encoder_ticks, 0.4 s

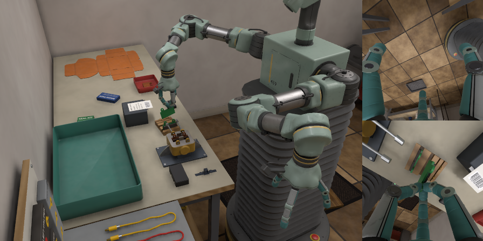R joints 103 61 -108 111 -116 96 -70, 458 -322 122, 0 0 -100, 1 -100 0, 0, tips 0 -8 145, 5 3 145, -3 4 144. L joints 88 -9 69 104 32 142 119, 425 459 218, 0 0 -100, 0 -100 0, 142, tips 0 82 147, 71 -41 147, -71 -41 147. Torso joints 341. Base. Camera 942 894 903, -34 -76 -55, -90 43 -4
3219,2739,816,3315,727,3144,1250,0,0,-8,145,5,3,145,-3,4,144,3051,1946,2835,3237,2408,3667,3400,142,0,82,147,71,-41,147,-71,-41,147,341,0,0,2048

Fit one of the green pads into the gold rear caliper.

3236,2738,821,3316,735,3163,1244,46,0,23,121,-30,-18,104,30,-17,106,3051,1946,2835,3237,2408,3667,3400,142,0,82,147,71,-41,147,-71,-41,147,341,0,0,2048
